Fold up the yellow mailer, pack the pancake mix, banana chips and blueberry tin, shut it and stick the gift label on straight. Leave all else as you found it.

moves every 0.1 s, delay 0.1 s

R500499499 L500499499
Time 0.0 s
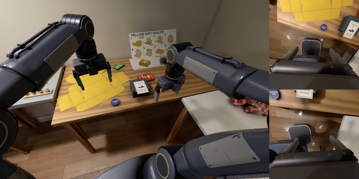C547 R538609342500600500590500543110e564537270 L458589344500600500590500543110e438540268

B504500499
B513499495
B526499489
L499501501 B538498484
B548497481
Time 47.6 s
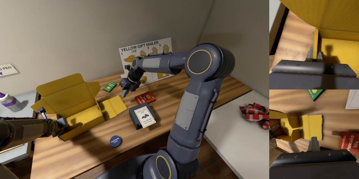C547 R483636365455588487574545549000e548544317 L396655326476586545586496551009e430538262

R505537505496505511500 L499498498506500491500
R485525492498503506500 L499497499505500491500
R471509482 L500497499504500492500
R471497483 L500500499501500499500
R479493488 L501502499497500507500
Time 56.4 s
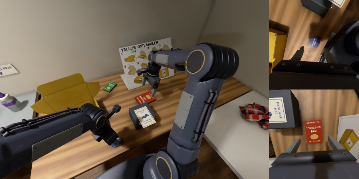C547 R520639378488599494454500589098e546543316 L472639304510599510571500430070e434533246

R496538497 L504538502
R496526496 L503526501
R497515497501500500496 L501516500500500499496
R498507498 L500507499
R499501499500500500496 L500501499501500500496
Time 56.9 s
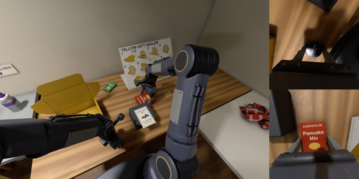C547 R517657376488599493454501589090e543548323 L474657305510599509571500430062e443536260

R500499499
R500499499500500500496 L500500499500500500496
R500499499
L500500499500500500496
R500499499500500500496
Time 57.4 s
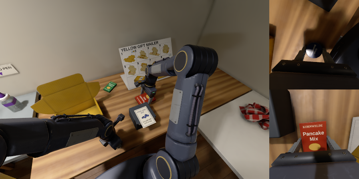C547 R517657377488599493454501589084e543548324 L474657306509599510571500430056e443536260

R500499499500500500496 L500500499500500500496
R500499499500500500505
hold
R500495499 L500495499
R500472499500503500500 L500474499
R497448499501507500500 L497452499500501500500e481490463
R488440493501515500500 L486445496500502500500e474491457
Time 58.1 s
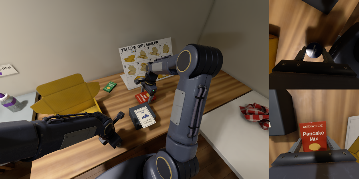C547 R517649376488599493457501590084e543546321 L474650305509599510571500430056e441535256

R477446488500523500500 L472451495500503500500
R462463481500527500500 L456470494500504500500
R451477476500527500500 L444487493500504500500
R444482473500528500500 L438495492500504500500
R443483472500528500500 L438497491500504500500
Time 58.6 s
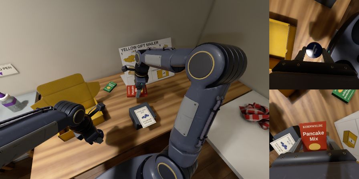C547 R499628368486599500499500600084e544538307 L453632303511599509566500425056e426533236

R444484472500528500500 L439497491500504501500
R445487473500527500500 L439497492500504501500
R444494474500527501500e468498494 L439497492500503501500
R443501475500528501500 L439497492500503501500
R442506475500528501500 L439497492500504501500
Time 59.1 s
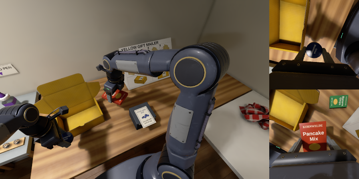C547 R468623354489599507549499587084e533536302 L420631299512599509561500421056e419535226

R444510476500527500500 L440497492500504501500
R443511477500528500500 L439497492500504501500
R445513478500525501500 L441497492500504501500
R449522480500516501500 L440496492500504500500
R457533485 L443496493500503500500
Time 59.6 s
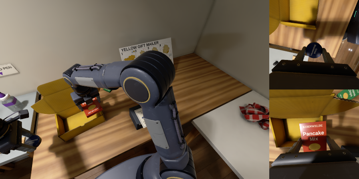C547 R437629341493599512584499555084e507540298 L387629295512599508554500416056e417536229

R474546494500501501500 L466498496500502501500
R490553501 L490499498
R500543503
R501527503
R501515502
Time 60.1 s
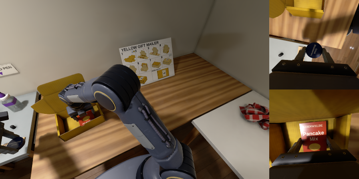C547 R427652340493599512585500552084e489550300 L375629293512599507552500415056e414537235

R501510501500500500514
R501505501
hold
hold
hold
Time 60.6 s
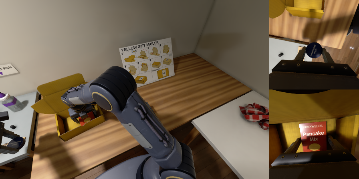C547 R427656340493599512585499553098e487553302 L375629293512599507552500415056e414537235

hold
hold
hold
R503499500 L502498500
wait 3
R502474497
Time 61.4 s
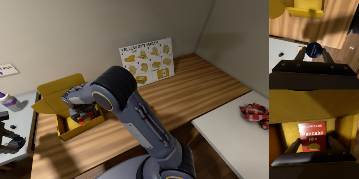C547 R428656340493599512585499553098e487552302 L375628293512599507552500415056e414537235

R505450495
R511440496500504501500 L502499499
R519446500499508500496
R533459508498512500500
R546474516497516500500e530486496
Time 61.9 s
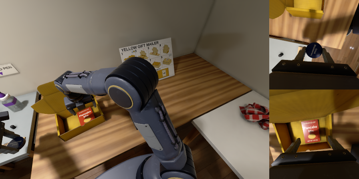C547 R433631340494599512589500546098e498543297 L375629293512599507552500415056e414537235

R554483520497518499500e531487498
R555487521498518499500
R555489522498519499496
R553491525497519500500
R538498535497518500496
